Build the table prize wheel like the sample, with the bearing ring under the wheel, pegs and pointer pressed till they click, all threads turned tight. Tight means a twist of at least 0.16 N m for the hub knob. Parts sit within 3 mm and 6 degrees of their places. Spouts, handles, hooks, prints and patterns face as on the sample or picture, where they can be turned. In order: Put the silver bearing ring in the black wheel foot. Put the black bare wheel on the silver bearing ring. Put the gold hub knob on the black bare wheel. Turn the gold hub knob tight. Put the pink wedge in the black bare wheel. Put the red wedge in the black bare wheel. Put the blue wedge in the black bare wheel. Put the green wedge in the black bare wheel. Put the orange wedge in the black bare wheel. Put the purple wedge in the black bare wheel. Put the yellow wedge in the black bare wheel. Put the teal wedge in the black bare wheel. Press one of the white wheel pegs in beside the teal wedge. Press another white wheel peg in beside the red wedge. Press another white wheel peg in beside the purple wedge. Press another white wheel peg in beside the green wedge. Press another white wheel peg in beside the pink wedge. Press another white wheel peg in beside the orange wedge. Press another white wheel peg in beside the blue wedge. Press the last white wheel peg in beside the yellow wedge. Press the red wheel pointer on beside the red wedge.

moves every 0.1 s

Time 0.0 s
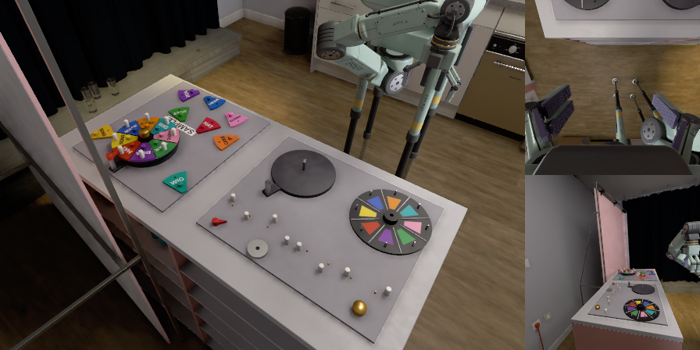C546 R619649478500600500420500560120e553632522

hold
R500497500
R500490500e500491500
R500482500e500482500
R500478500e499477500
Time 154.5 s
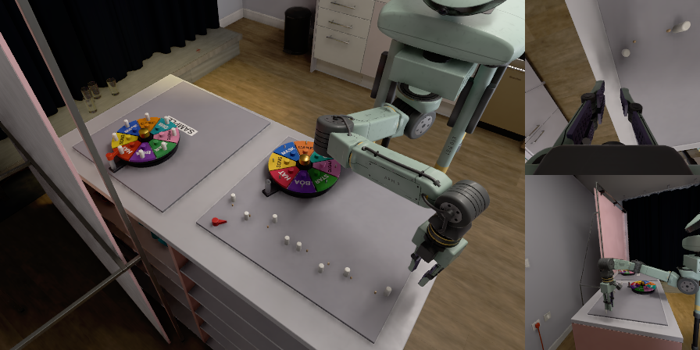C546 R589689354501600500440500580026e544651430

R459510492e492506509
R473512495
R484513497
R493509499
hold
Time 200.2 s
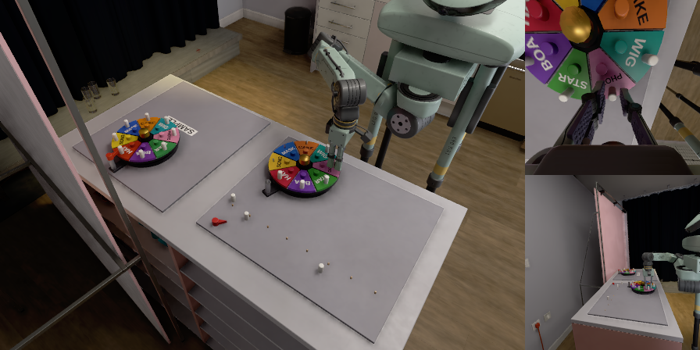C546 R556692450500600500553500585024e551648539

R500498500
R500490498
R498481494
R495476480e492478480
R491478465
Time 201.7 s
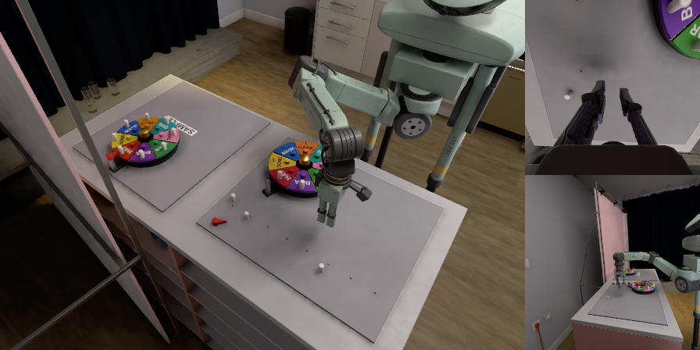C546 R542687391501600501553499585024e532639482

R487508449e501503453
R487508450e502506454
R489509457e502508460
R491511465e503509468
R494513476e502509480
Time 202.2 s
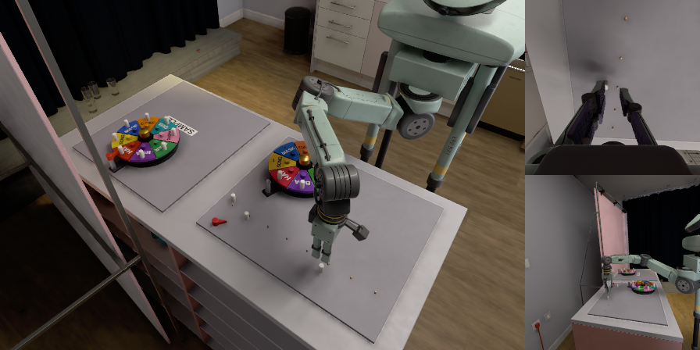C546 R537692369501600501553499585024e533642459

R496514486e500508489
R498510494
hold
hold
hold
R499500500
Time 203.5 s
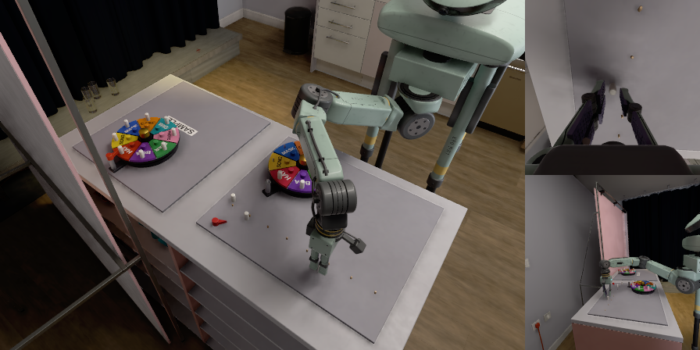C546 R536699366500600500553500585024e532646456

R500515500
R500510500
R500505500
hold
hold
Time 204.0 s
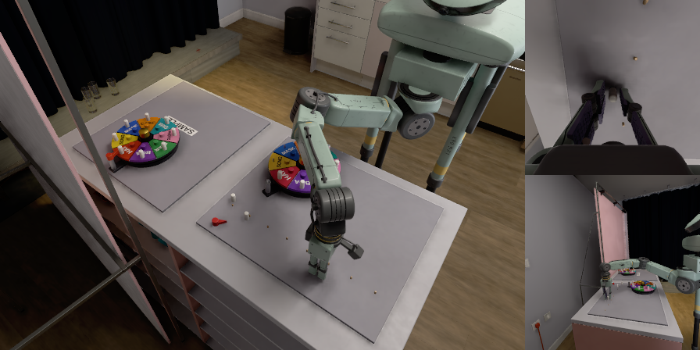C546 R536704366500600500553500585024e532649456

R501500500500500500476
hold
R500500500
hold
hold
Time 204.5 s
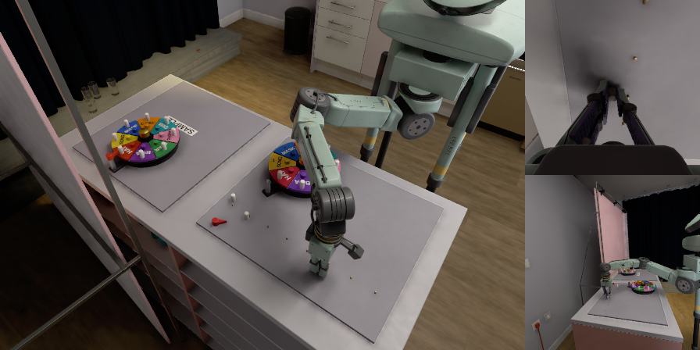C546 R536704366500600500553500585012e532649456

hold
hold
hold
R500498501
R500491507e501491508
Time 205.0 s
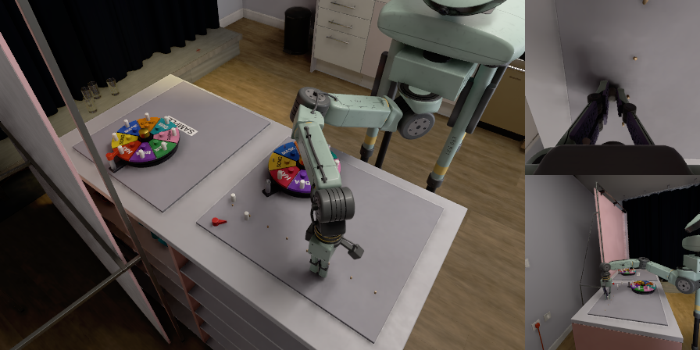C546 R536704366500600500553500585012e532648457

R500483517
R500479533
R500481547
R500484554
R500485557e501491555
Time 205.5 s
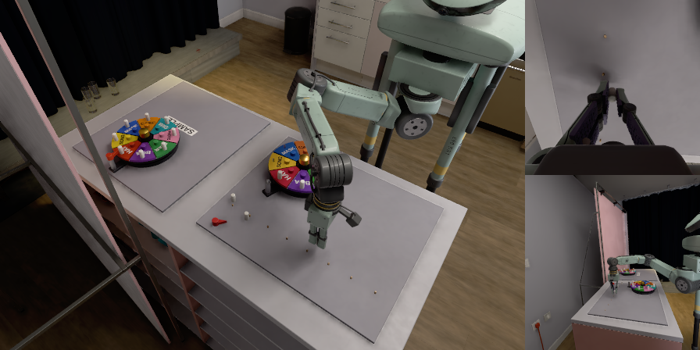C546 R536695385499600499553501585012e530643475

R501487556e505491554
R500487556e508494554
R500487556e510497553
R500487557e513499553
R500487557e516502553
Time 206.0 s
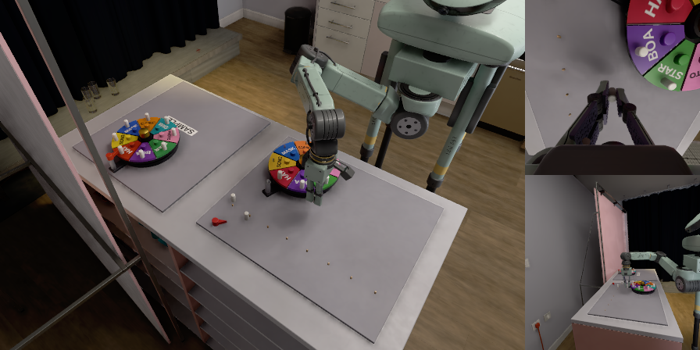C546 R536688414499600499553501585012e535640504

R500487556e519504551
R500487557e523504551
R500487557
R500487557
R500487557e535502546
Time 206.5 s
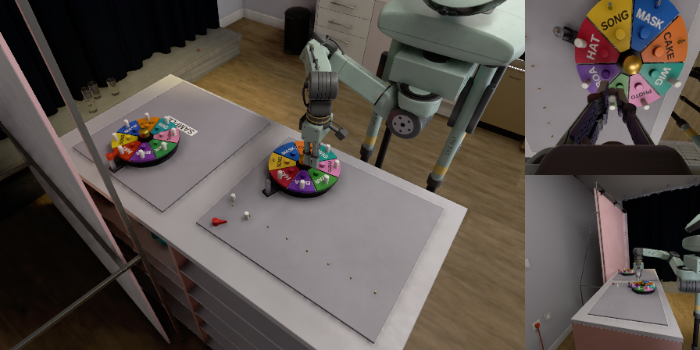C546 R535681444500600499553501585012e546643531

R500487557e542495544
R500489555e541499539
R500496552e544498535
R500505547e542501530
R500513535e533504523
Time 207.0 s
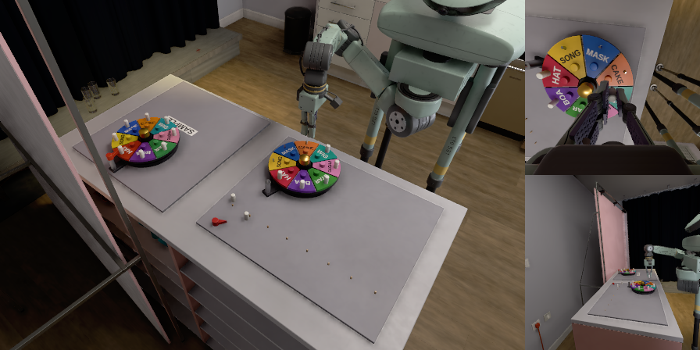C546 R535678472500600500553500585012e569643552

R500520522e515516515
R500523511e503520509
R499522505e500517506
R499513501
R500505500
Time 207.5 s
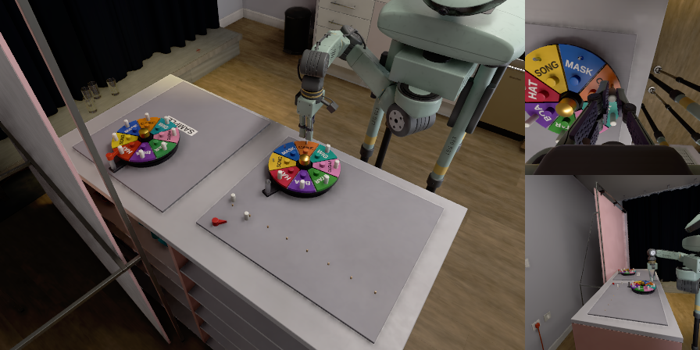C546 R535688478500600500553500585012e573650557

hold
hold
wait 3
R500502500
R499504501
R499505501
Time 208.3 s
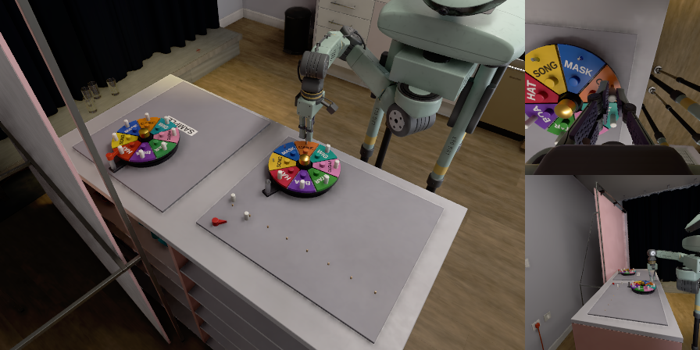C546 R535689478500600500553500585012e573651557

R500506500
R500507500
R500507500
hold
hold
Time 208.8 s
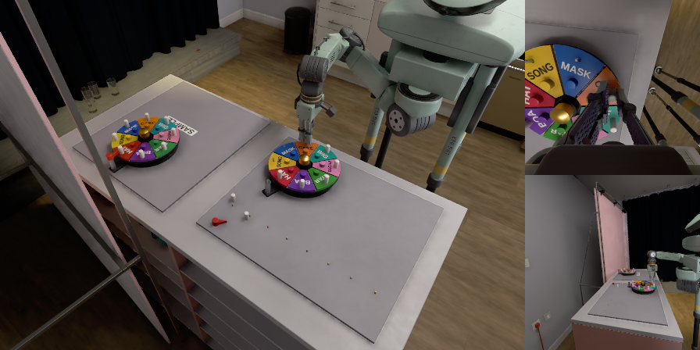C546 R535691478500600500553500585012e573652557

hold
R500506500e498508501
R500511500e497513502
R500513500e497514502
R500514500
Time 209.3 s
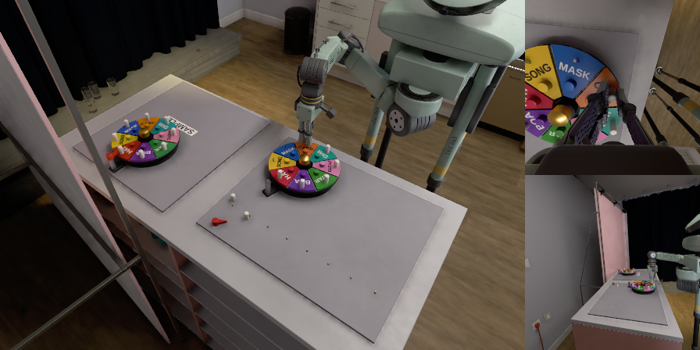C546 R535693479500600500553500585012e572655558

R500514499
R500511499
hold
hold
R501502499
R501495499
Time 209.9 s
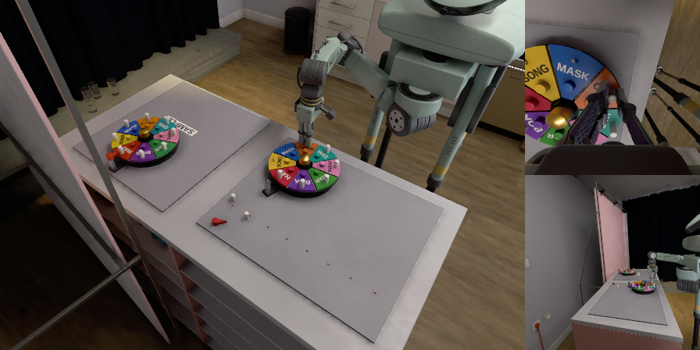C546 R535694479500600500553500585012e571656558

R501494499
hold
R501498500
hold
R500499500499500500512
hold
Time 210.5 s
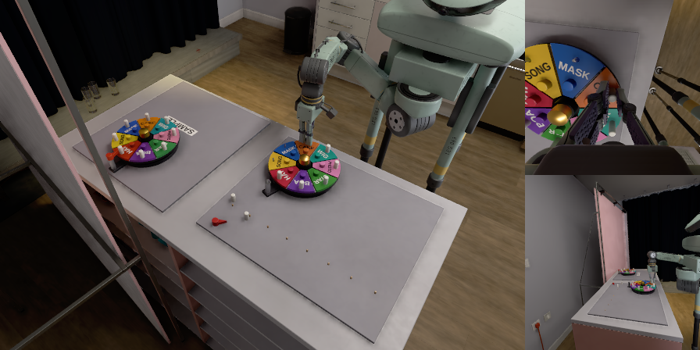C546 R535693478500600500553500585012e571656558

R500498500500500500500
hold
hold
hold
hold
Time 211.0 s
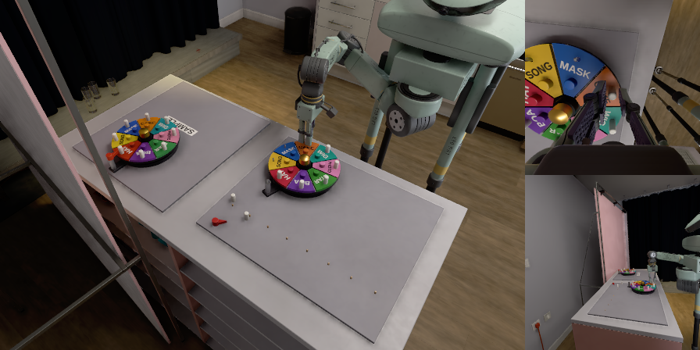C546 R535692478500600500553500585024e571655558

R500501500
R500499500
R499490499e504484498
R496479495e505469494
R488475483e491467484
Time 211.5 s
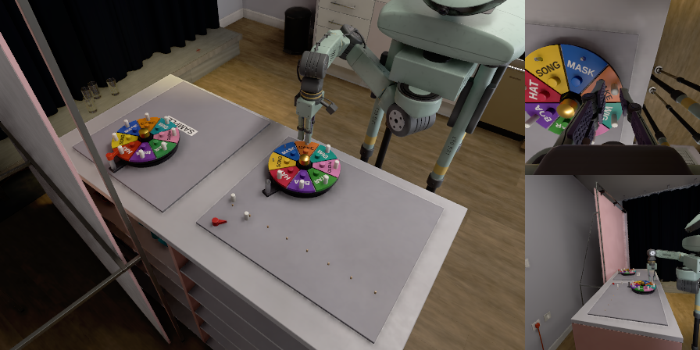C546 R534687477500600500553500585024e573649556

R479477469e473473473
R472487461e464481467
R469496457e462487465
R469502457e463491463
R470505457e466494462
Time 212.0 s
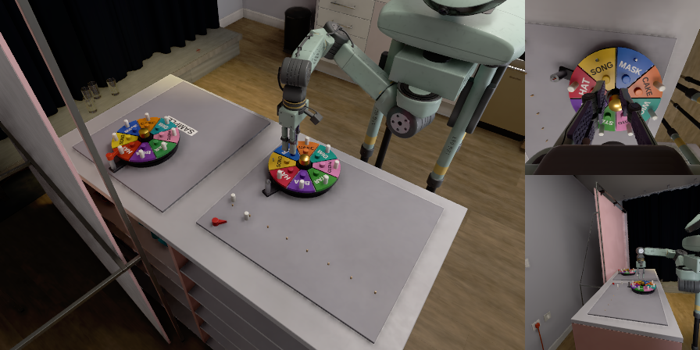C546 R519682455501600500553499585024e555639539

R469506456e468497461
R469506456e470499459
R469505457e472501458
R468506456e474503456
R469506457e477504456
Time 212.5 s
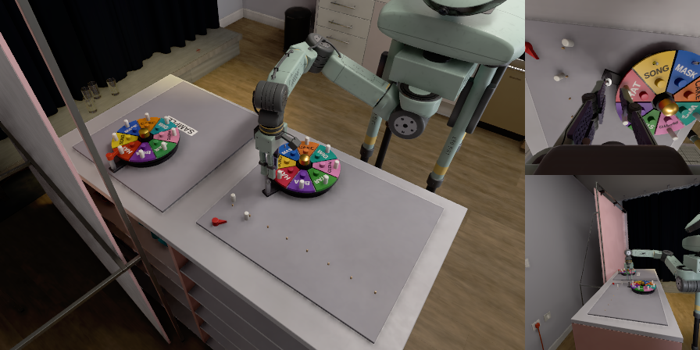C546 R503685432501600501553499585024e540638516

R468507456e479505453
R469508457e482507453
R470510458e485509454
R476513466e489510462
R482515475e493509473
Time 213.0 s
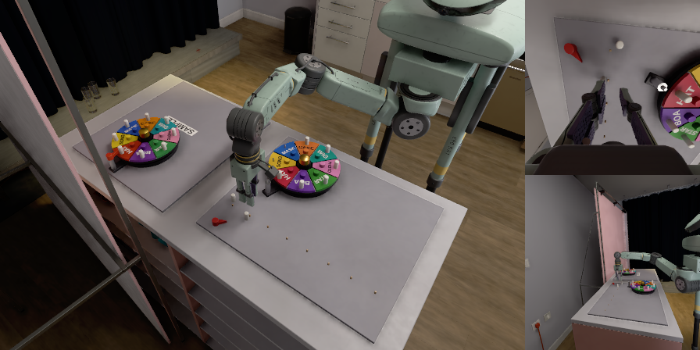C546 R489690411501600501553499585024e531642491

R488517485
R493518492
R497512498
hold
hold
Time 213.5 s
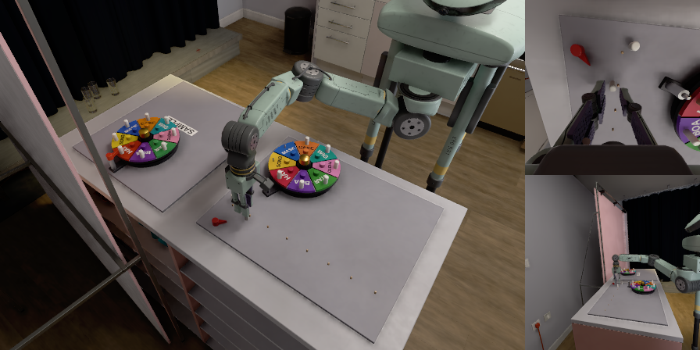C546 R487695408500600500553500585024e529646487

hold
R500501500
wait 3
R501505500
R501511499
R501517499
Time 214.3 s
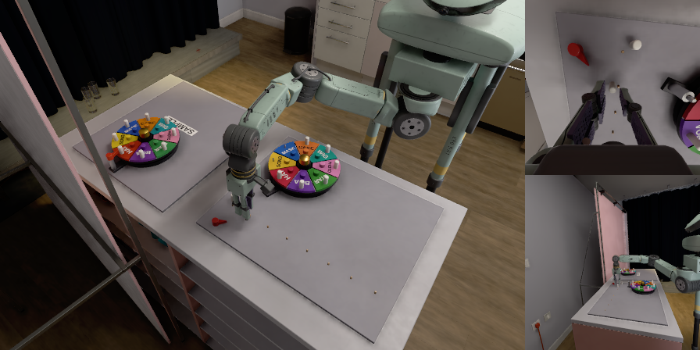C546 R487698408500600500553500585024e529647487

R500519500
R500515501
R500510500
hold
R500501500
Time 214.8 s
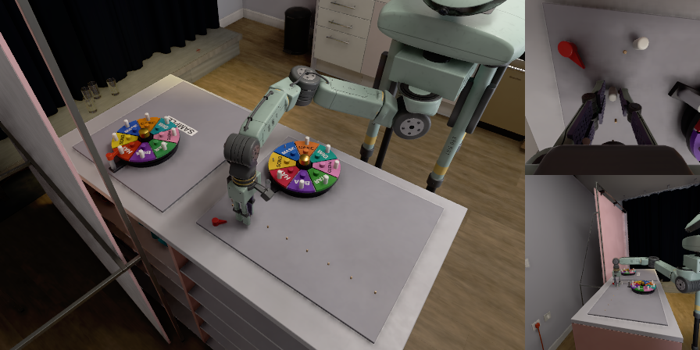C546 R487704408500600500553500585024e528650488

R500500500500500500476
hold
hold
hold
hold
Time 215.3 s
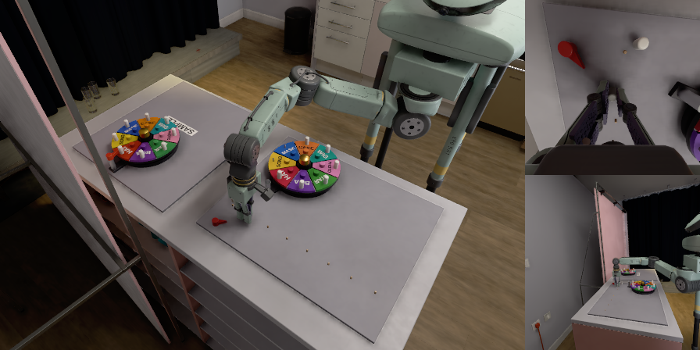C546 R487704408500600500553500585012e528650488

hold
hold
hold
R500498500
R501489501
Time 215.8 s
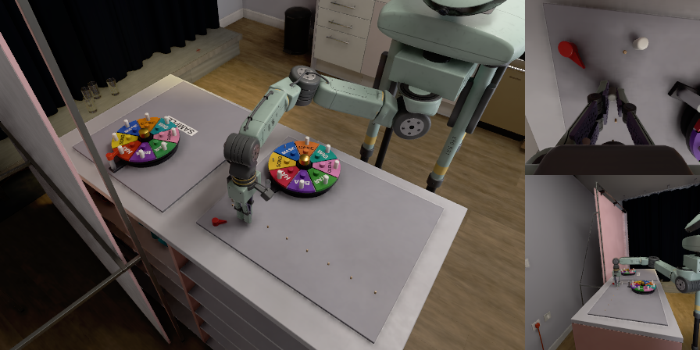C546 R487703408500600500553500585012e528650488

R502477504e504486502
R506467513e508479511
R511463524
R516470535
R520479543
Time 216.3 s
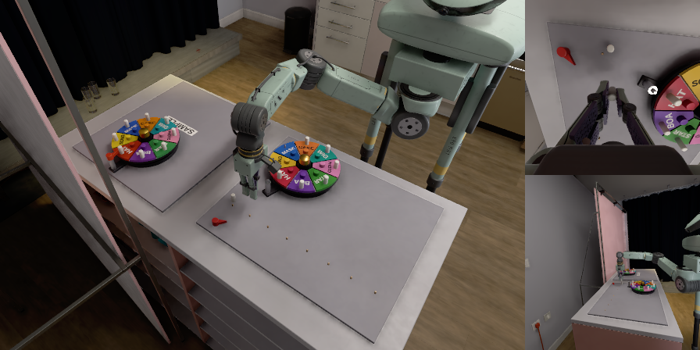C546 R492688420499600500553501585012e532642497

R522487549e518491549
R523492549e521493549
R524495550e523496548
R524495550e525499546
R523495550e528500545
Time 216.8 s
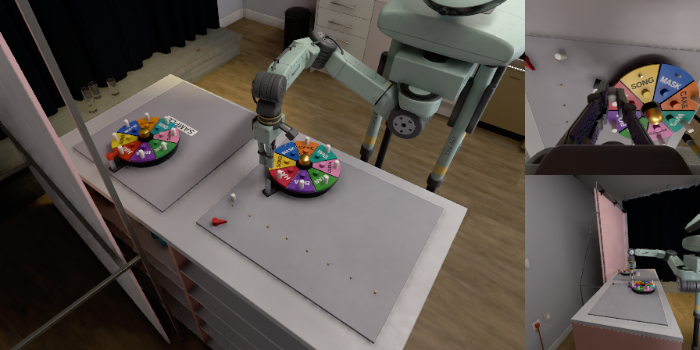C546 R504683446499600500553501585012e543639523

R523495549e530502543
R523497549e531504540
R523499548e533506539
R519503541e529508532
R514508532e523509524
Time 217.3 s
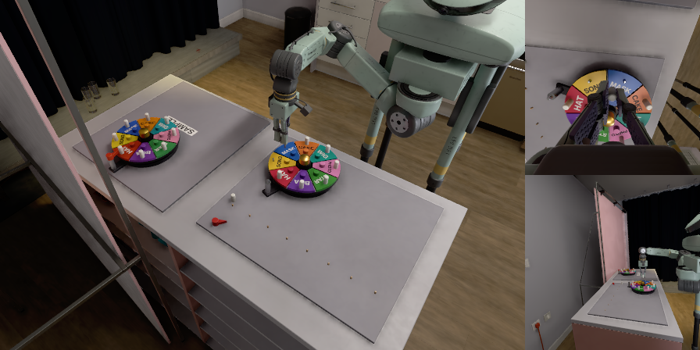C546 R515683469499600500553501585012e560641544

R509513520
R505515511
R502511504
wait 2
R500500500
hold
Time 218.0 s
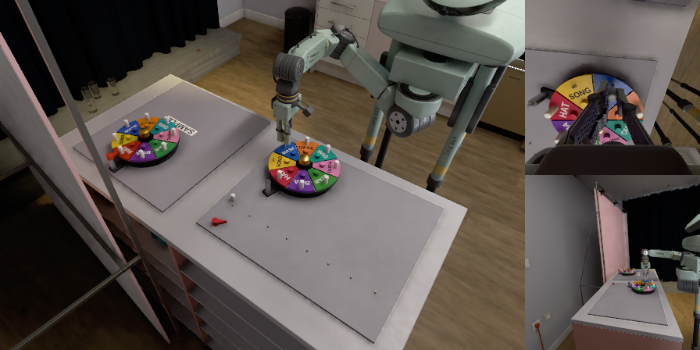C546 R517688474500600500553500585012e564645549

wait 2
R500502500
R500504500
R500506500
R500507500
R500507500
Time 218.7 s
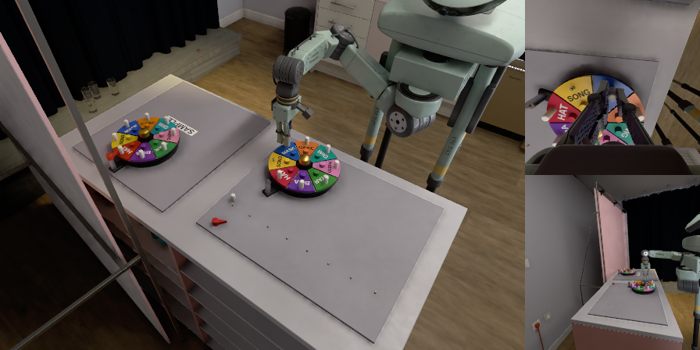C546 R517690474500600500553500585012e563646549

R500507500
hold
R500503500
hold
hold
R500506500
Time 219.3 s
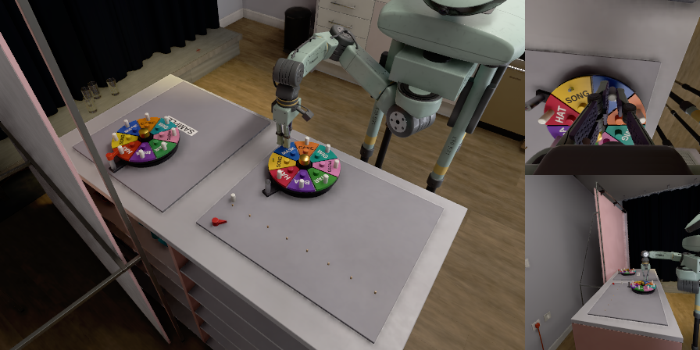C546 R517692474500600500553500585012e563647550

R500511500
R500514500
R500514500
R500515499
R500513499
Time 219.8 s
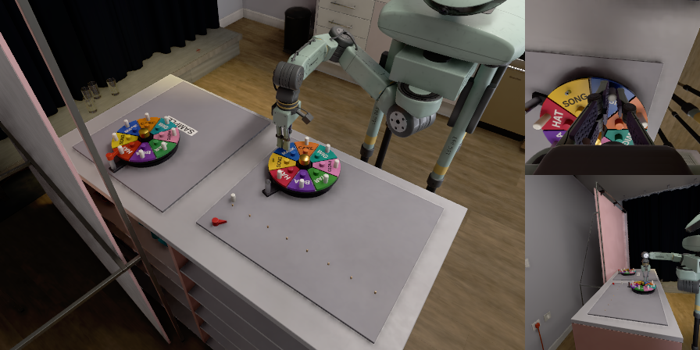C546 R517694474499600500553500585011e563648550

hold
hold
R500502499e502498501
R501495499
R501494499
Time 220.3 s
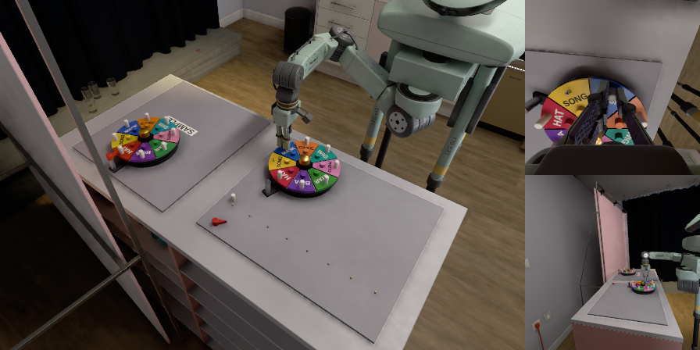C546 R517693474500600501553500585011e563647550

hold
hold
hold
R500498500499500500513
hold
hold
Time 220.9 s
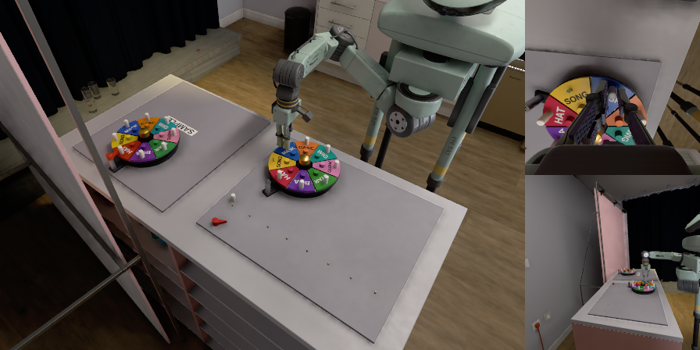C546 R517692474500600500553500585019e564647550

R500500500
hold
hold
R500499500
R499490499
R496480495
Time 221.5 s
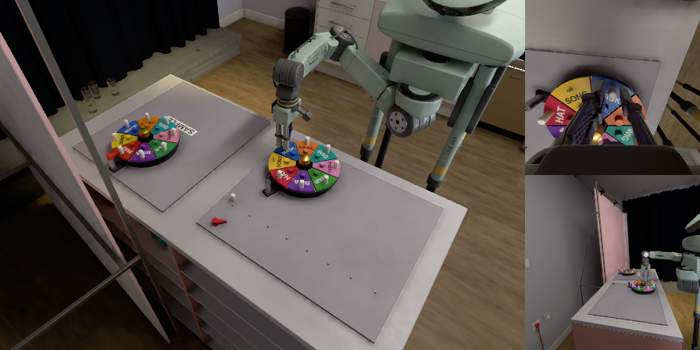C546 R517691474500600500553500585024e563646550

R486476484
R476480472e474484471
R469491465e469487465
R467500462e468494463
R467506461e468500462
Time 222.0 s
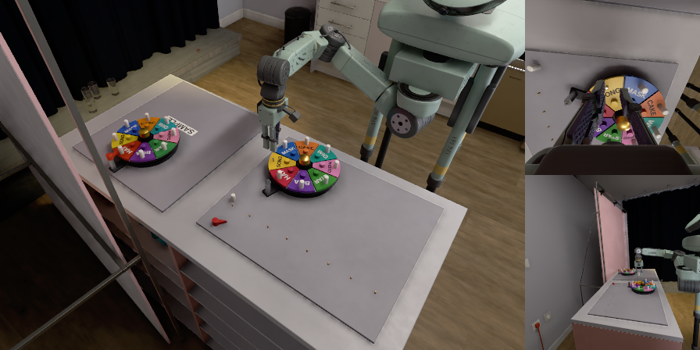C546 R505683459501600500553500585024e551640535

R466509460e469502460
R466510461e472504460
R466509461e474506458
R466510461e477507457
R466511461e479508456
